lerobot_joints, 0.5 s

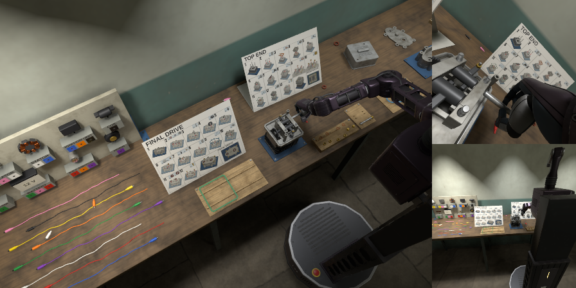R joints 67 19 -95 97 29 -80 91, 512 14 156, 0 -2 -100, 100 -7 0, 0, tips 14 29 90, 15 47 92, 5 37 53, -9 36 47, -18 35 43. Torso joints 796. Base. Camera -44 699 1407, 44 -20 -88, -49 -87 -5
{"j1.pos": 66.9, "j2.pos": 19.1, "j3.pos": -94.7, "j4.pos": 96.9, "j5.pos": 29.0, "j6.pos": -80.5, "j7.pos": 90.6, "grip.pos": 0, "thumb_x.pos": 14.1, "thumb_y.pos": 29.5, "thumb_z.pos": 89.9, "index_x.pos": 15.5, "index_y.pos": 46.8, "index_z.pos": 91.5, "middle_x.pos": 5.4, "middle_y.pos": 37.4, "middle_z.pos": 52.9, "ring_x.pos": -8.8, "ring_y.pos": 35.8, "ring_z.pos": 46.7, "little_x.pos": -18.4, "little_y.pos": 35.3, "little_z.pos": 42.9, "t1.pos": 796.0, "forward.pos": 0.0, "left.pos": 0.0, "turn_left.pos": 0.0}

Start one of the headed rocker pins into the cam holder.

{"j1.pos": 70.2, "j2.pos": 17.4, "j3.pos": -99.0, "j4.pos": 96.5, "j5.pos": 30.9, "j6.pos": -79.4, "j7.pos": 94.9, "grip.pos": 1, "thumb_x.pos": 15.6, "thumb_y.pos": 34.8, "thumb_z.pos": 87.7, "index_x.pos": 16.5, "index_y.pos": 40.2, "index_z.pos": 87.9, "middle_x.pos": 5.4, "middle_y.pos": 37.5, "middle_z.pos": 52.9, "ring_x.pos": -9.0, "ring_y.pos": 36.0, "ring_z.pos": 46.4, "little_x.pos": -18.1, "little_y.pos": 35.3, "little_z.pos": 43.1, "t1.pos": 795.0, "forward.pos": 0.2, "left.pos": 0.1, "turn_left.pos": 0.0}
